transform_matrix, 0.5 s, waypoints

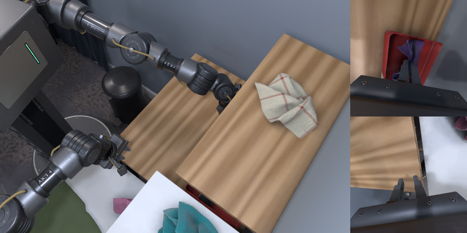R 504 -32 866, 7 36 -93, -19 -91 -37, 26. L 855 239 875, 54 -10 -84, 82 -15 55, 4. Base. Camera 858 -269 1842, -23 41 -88, 90 44 -3
right matrix: 0.980 -0.186 0.070 0.504 -0.199 -0.912 0.359 -0.032 -0.002 -0.366 -0.931 0.866; gripper: 0.026
left matrix: 0.186 0.824 0.536 0.855 0.983 -0.154 -0.104 0.239 -0.003 0.546 -0.838 0.875; gripper: 0.004
base: 0.000 0.000 0.000

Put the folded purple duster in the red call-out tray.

right matrix: 0.980 -0.186 0.070 0.504 -0.198 -0.912 0.359 -0.032 -0.002 -0.366 -0.931 0.866
left matrix: 0.188 0.834 0.519 0.852 0.982 -0.156 -0.106 0.240 -0.007 0.530 -0.848 0.875; gripper: 0.005
